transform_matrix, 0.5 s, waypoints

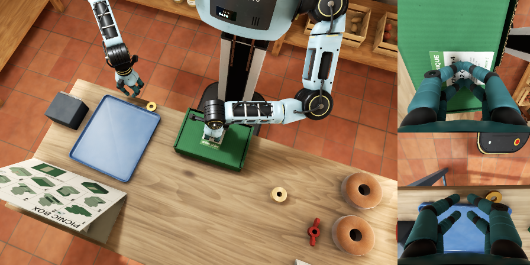R 337 -361 930, 9 0 -100, 0 100 0, 12, tips 18 -14 131, 19 14 131, -19 13 131, -19 -13 131. L 404 23 953, -9 0 -100, -100 -3 9, 0, tips 18 4 131, 19 -7 131, -19 -4 131, -19 7 131. Base. Camera 762 126 1960, -31 -15 -94, -35 94 -3
right matrix: -0.996 0.000 0.091 0.337 0.000 1.000 -0.001 -0.361 -0.091 -0.001 -0.996 0.930; gripper: 0.012; thumb: 0.018 -0.014 0.131; index: 0.019 0.014 0.131; middle: -0.019 0.013 0.131; ring: -0.019 -0.013 0.131
left matrix: 0.029 -0.996 -0.087 0.404 -1.000 -0.029 -0.004 0.023 0.001 0.087 -0.996 0.953; gripper: 0.000; thumb: 0.018 0.004 0.131; index: 0.019 -0.007 0.131; middle: -0.019 -0.004 0.131; ring: -0.019 0.007 0.131
base: 0.000 0.000 0.000

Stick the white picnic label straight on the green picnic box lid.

right index: 0.019 0.013 0.131; middle: -0.019 0.014 0.131
left matrix: 0.029 -0.995 -0.092 0.375 -1.000 -0.029 -0.003 0.021 0.000 0.092 -0.996 0.950; thumb: 0.018 -0.007 0.126; index: 0.019 0.010 0.122; middle: -0.019 0.011 0.123; ring: -0.019 -0.008 0.123
